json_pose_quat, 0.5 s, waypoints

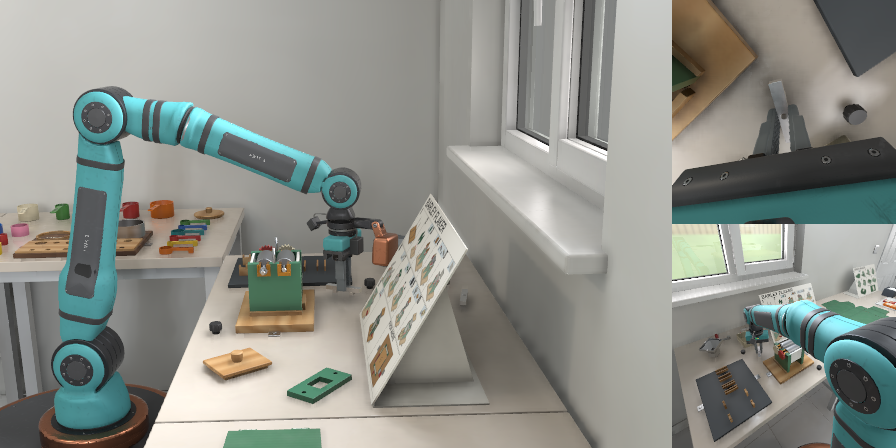R 679 97 24, 0 0 -100, 19 98 0, 13. Camera 1094 -1551 586, -25 94 -24, 97 25 -2
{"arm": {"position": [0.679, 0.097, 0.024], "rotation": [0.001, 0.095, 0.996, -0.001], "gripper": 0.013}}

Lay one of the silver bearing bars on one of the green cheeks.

{"arm": {"position": [0.573, 0.042, 0.182], "rotation": [-0.003, -0.077, 0.997, 0.008], "gripper": 0.000}}
